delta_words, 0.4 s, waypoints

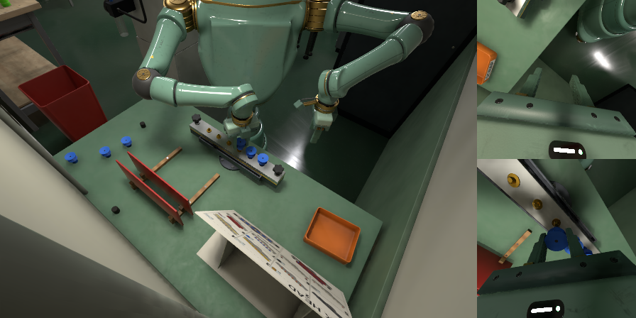R 22 678 555, -1 100 -2, 93 1 36, 36. L 280 625 566, 0 100 0, 13 0 99, 56. Base. Camera 1657, 2 81 58, 100 -2 0

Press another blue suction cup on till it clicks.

R left 1 down 6 away 7 close 10 L right 0 tipaway 0 B500500500
